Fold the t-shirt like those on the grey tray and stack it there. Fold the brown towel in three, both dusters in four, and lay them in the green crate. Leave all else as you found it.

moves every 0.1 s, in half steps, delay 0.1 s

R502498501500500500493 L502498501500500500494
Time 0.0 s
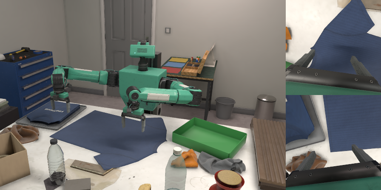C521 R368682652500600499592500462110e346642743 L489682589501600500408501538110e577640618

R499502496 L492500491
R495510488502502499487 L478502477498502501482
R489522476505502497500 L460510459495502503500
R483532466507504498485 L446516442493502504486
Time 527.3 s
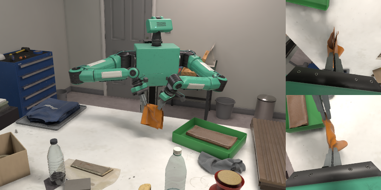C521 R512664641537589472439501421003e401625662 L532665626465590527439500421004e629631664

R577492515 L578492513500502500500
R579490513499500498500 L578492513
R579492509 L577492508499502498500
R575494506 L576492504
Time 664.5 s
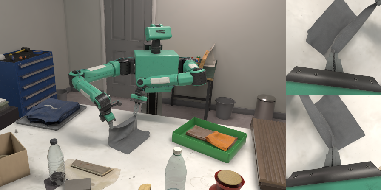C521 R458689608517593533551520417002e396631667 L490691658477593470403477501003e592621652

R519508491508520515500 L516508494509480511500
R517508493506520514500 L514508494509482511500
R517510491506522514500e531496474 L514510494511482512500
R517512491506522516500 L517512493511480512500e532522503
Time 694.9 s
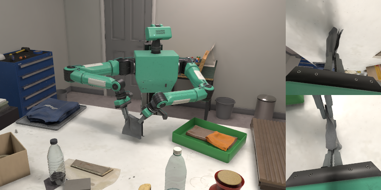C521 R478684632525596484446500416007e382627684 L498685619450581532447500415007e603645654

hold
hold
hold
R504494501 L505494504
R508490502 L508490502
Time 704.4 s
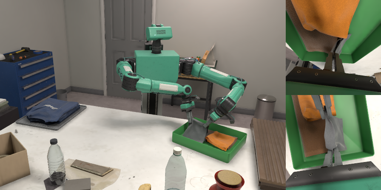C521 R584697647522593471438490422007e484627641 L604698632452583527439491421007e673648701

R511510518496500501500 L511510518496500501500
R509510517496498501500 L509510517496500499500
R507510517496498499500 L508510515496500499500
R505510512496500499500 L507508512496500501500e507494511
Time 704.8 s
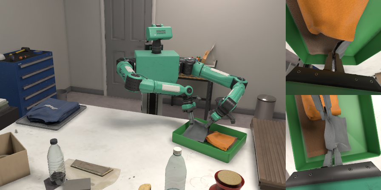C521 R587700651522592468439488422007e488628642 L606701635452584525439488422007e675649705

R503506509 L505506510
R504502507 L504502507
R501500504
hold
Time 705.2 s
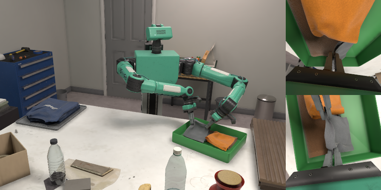C521 R588701652522592467439487422007e490629643 L608702637451584523439486422007e676647707

hold
R500502506498500499500 L501502504498500499500
R503506509 L504506507
R507510512496500499500 L505510512497500497500
R506514514 L506514514
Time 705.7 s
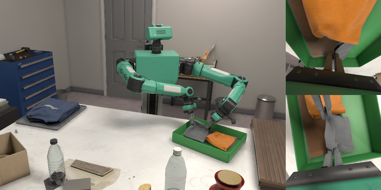C521 R589702653522592466439486422007e491630643 L609703638452585522439486422007e677648709

R507514517496500499500 L507516517496498499500
R507514517496500499500 L509514517496498499500
R509514517 L510512516
R510514516499498498500 L510512516499500498500
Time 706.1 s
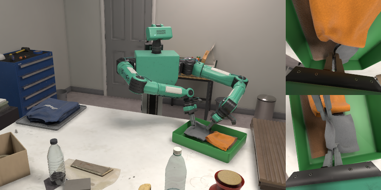C521 R591706656523590464439485423007e495632644 L611707641453586520440485422007e679648713

R508512515499498496500 L510514516499500496500
R508510515 L508512515
R506508514501500498500 L507508512501500498500
R505506510501500498500 L505504510501500498500
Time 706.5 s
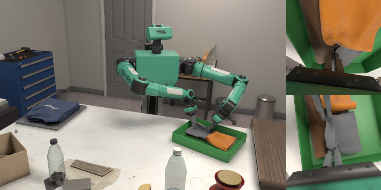C521 R594709659525590464439486422007e497635645 L613710644454587520439486422007e680648716

hold
R499498504
Re504496501
L499498502
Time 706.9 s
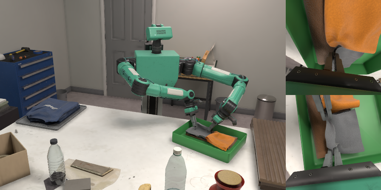C521 R595710660525590464439486422007e498635645 L614711645455587520439486422007e680648716

hold
R498498501
hold
R498498501500500500506 L498496501500500500506
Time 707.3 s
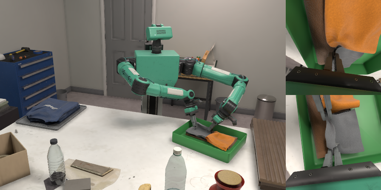C521 R595710660526590464439486422007e498635645 L614711645455587520439486422007e680648716

hold
R498498499
hold
hold
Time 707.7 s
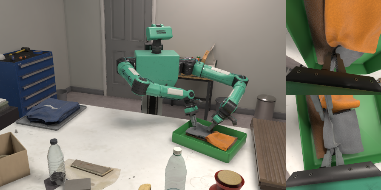C521 R595710660525590464439486422013e497635645 L614711645455587520439486422013e680648716

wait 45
R499496504501500498512 L499496504501500498512
R502494509504500495500 L502494507504500495500
R503492511506500493518 L506492508506500493518
R502490513508500494500 L510490509508500494500
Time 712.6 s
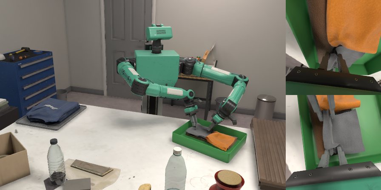C521 R595709661528590467439490422032e496635645 L615710646457588522439490422031e680647716

R503486518508500494503 L511486512509500492500
R504482520509500492500 L514482515509500492500
R504480522509500492500 L515478513508500494504
R502476521508500494500 L516476509508500494500
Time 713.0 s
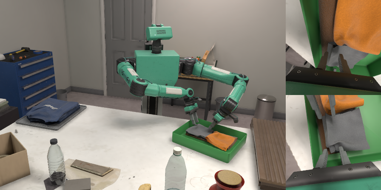C521 R596706665533590473438499421035e494636645 L618707648461588528439498421035e681645715

R498472520507500496500 L515472505508500494500
R493468517506500495500 L516468503506500495500
R488464513502500499500 L514462496
R483462509501500502500 L512460487497500497500
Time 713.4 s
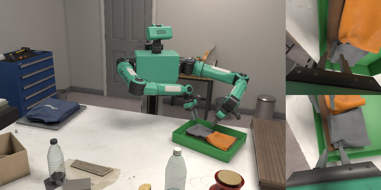C521 R595699669535591476438503421035e492634644 L622700648464588531439503421035e681643715

R480462504501500504496 L510460480495500496495
R479462500502500507500e490468497 L507462475493500496500e497498491
R476466495502500507500 L507466471493500494500e494486479
R476468491502500507500 L506468466492500493500e492484477
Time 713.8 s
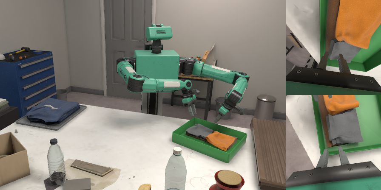C521 R591691668531592478438502421031e490628643 L625692642467590527439502421030e680641713

R476472489502500507500 L502472467492500493500
R480478490503500505500 L501480475493500494500
R488488492501500502500 L501488484
R495494496
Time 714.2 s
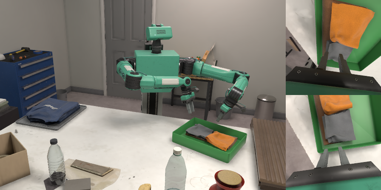C521 R587687666527594479438501421031e486624642 L625688636471593523439500421030e679639709

L498496499
hold
R497498503
R498500499 L496502501498500499503
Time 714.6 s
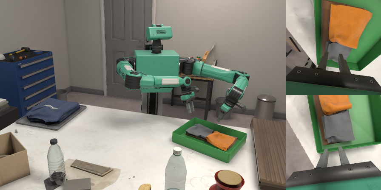C521 R587687666527594479438500421031e486624642 L625688636471593523439500421030e679639709

R503506497 L492506498
R510512495501500502500 L491510495500500500506
R516516490 L488516492502500501500
R519522487501500502500 L484522491502500501507
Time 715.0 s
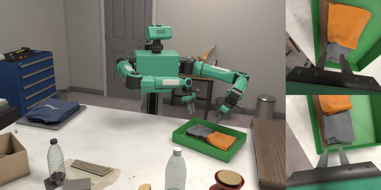C521 R590689664526594480438500421031e488626642 L624690634470593523439500421039e678640707

R519526485503500503500 L480524490
R519526485503500503500 L482526490500500500508
R519526487503500503500 L484528491501500502500
R516528490503500503497 L483528493501500502508
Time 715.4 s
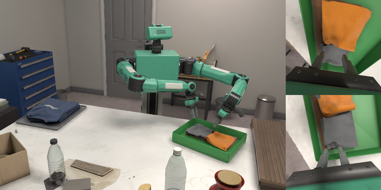C521 R595697660523596483438501421031e493630644 L620698631469592524439500421061e675643704

R513528491501500502500 L487528494
R508526494501500502500 L491526495500500500505
R502526499501500502500 L494526498
R500526500501500502500 L498526501
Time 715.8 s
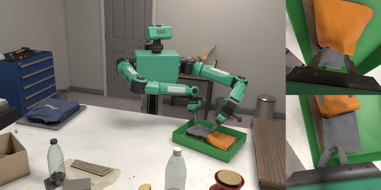C521 R597702659521596484438500421028e496634645 L619703630469592524439500421067e674646702

R499526502 L499526502500500500500
R498526501 L498526501
R498526501 L498524501
R498526501 L498524501
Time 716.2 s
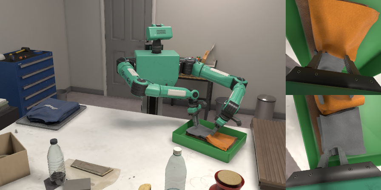C521 R597709659520597484438500421028e496637645 L619710630469592525439500421067e673648702

R497522503 L498522501
R498520501 L499520502
R498520501 L499518502
R498518501 L498518501
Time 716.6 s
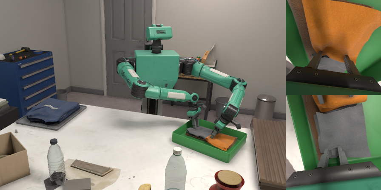C521 R597714659520597484438500421028e497640646 L619715630469592525439500421067e673650702

R498514501 L498514501
R498512501 L498510501
R500510500 L499510502
R500508500
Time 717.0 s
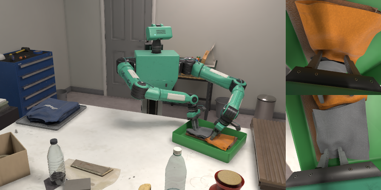C521 R597716659521597484438500421028e497642646 L619717630469592524439500421066e672651701

L499506502
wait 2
L499506502500500500500
R498502499 L499504502
R498496499 L499496502
R500486500 L499486502
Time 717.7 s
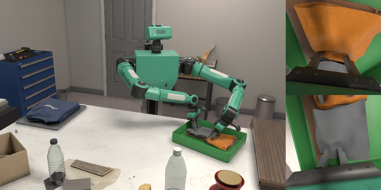C521 R597715659520597484438500421028e497641646 L619716630468592525439500421066e672651702

R500472500 L499474502e503484497
R498462501 L497460503
R497454503 L497452503
R497450503500500500504 L497450503
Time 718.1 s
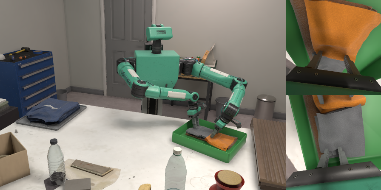C521 R597708659520597484438500421028e496637645 L619709630469592524439500421067e673648702

R496450501498500499500 L500450500
R491454502499500498505 L505450497499500498500
R489452503 L508450494
R482452505498500499504e487466494 L512450489497500497500
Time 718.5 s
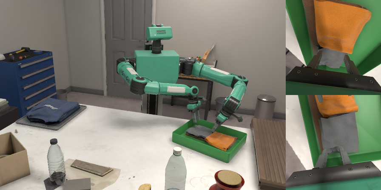C521 R595698659521596484438500421037e494632644 L620699630470592524439500421067e674644702

R475452505498500499500 L517452484497500497500e498478491
R471454506499500498505 L522452484499500496500e495476488
R469456507 L525452480497500495500
R467462507500500500503 L525458478
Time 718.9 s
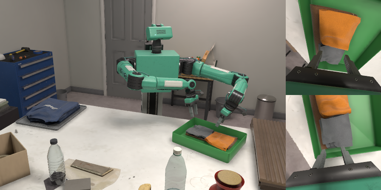C521 R590688660523596482438500421046e488624643 L625688625472594522439500421067e674639700

R469462507500500500500 L527458479
R473470507 L522466484499500498500
R479478506 L516474488
R484484504499500498500 L509484492
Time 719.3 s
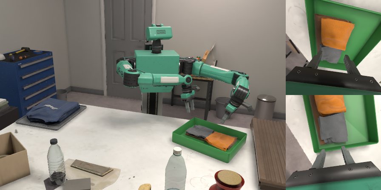C521 R584681661523596482438500421049e483620642 L630681621473594521439500421067e673637698

L503492497
R498498501500500500500
hold
hold
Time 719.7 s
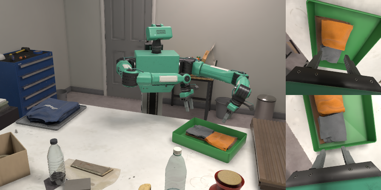C521 R583681661523596482438500421049e482620641 L631680620473594521439501421067e673636698

R485492500499498502503 L496492501498502499500
R471486498499496502506 L490486499498502499503
R457478496501494502500 L484478499498504499500
R445472494501492504511 L482470499496504499503
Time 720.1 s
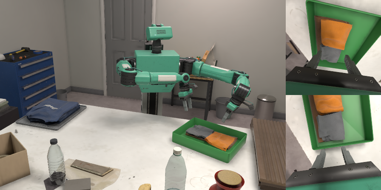C521 R577677660522596483441499419049e477618641 L629677620474594520437499422073e672636697

R434466491501492504500 L478464498497504497500
R425462492503490505516 L476462497497506497504
R416460489502490507500 L470462495496506499500
R411462490502488507505 L468460495496506499503
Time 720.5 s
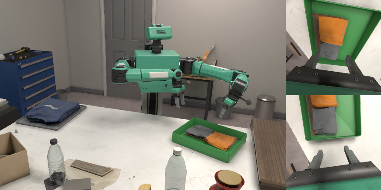C521 R562670657520597485446498416065e461614641 L624670618476595519434498425077e671633694

R409464491502488507500 L466462496496508499500
R407468491502488507505 L464464495496508499504
R406474493502488507500 L462466495496506499500
R404480492502488509503 L462468495496506499503
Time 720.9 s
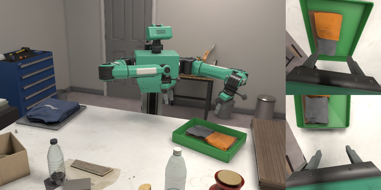C521 R542664655516598488455497411075e441611644 L617663617478596517430497428084e668630690

R406482493502486507500 L462472495494508498500
R406486495502482507504 L462476495492508498500
R403490496502480507500 L457476496492508498500
R401490495502480507503 L456476495490510497504
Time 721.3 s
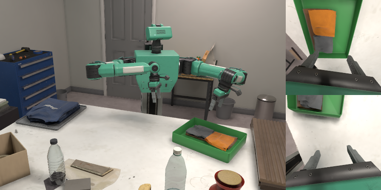C521 R521661653512599491467496406082e421612651 L608657615480597514426494433087e664628686

R402490493503482505500 L456476495489510497500
R401490495505482506504e412506555 L453478496490510497500e477484480
R401492497504480507500 L451480496490510497500
R401492497502480507503 L451480496490508497504
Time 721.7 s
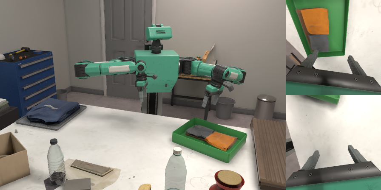C521 R499659652509599495482497402089e401614663 L598653614484598508421491440091e660625682

R401492497502482507500 L449482495490508497500
R401494497502482507503 L447482495489510497500
R402494500503480505500 L447484497489510497500
R404496500503482505503e443512573 L449486497490508497504
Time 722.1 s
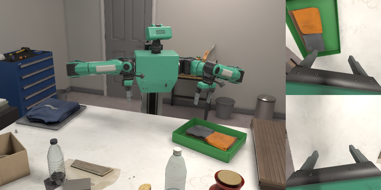C521 R477658651506600498496498400095e386618679 L587649612487599501417489446095e655623677

R410496500502484507500e450506569 L452490498492508498500
R420496501500484506500 L455492497492508498500
R431496500501486504500 L461494497492506500500
R441498501501488502500 L469494499494504500500
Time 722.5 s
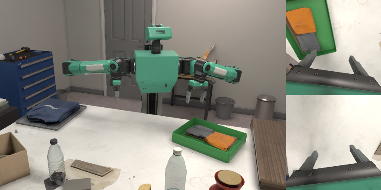C521 R458657651502600499508499400098e376620694 L576648611488599495413487451099e650622672

R456498501501492502500 L477496499496504499500
R470498502501496504503 L484498499496504499500
R485498502 L494498500
R498498501500498500500
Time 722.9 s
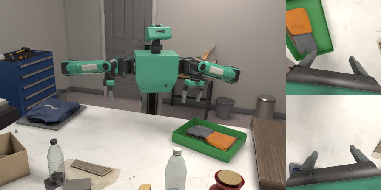C521 R450657650500600500513500401101e373621700 L572647611489599493412487454099e647621671

hold
R503498503 L501498504
hold
hold
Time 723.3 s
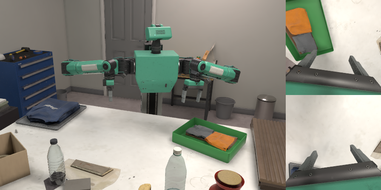C521 R451657650501600500513500401101e373621700 L572647611489599493412487454099e647621671

hold
hold
hold
R505498504 L505500504
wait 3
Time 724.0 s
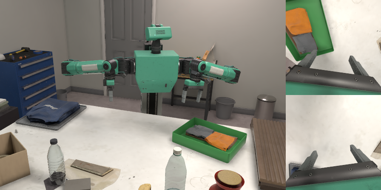C521 R451657651501600500513500401101e373621699 L573647611489599493412487454099e648621671

hold
hold
hold
hold
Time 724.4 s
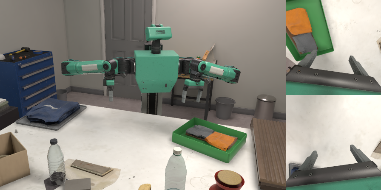C521 R451657651501600500513500401101e373621699 L573647611489599493412487454099e648621671

hold
hold
hold
hold
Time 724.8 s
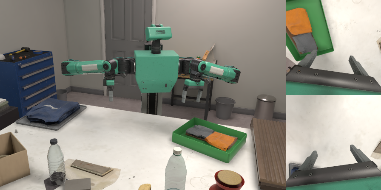C521 R451657651501600500513500401101e373621699 L573647611489599493412487454099e648621671

done
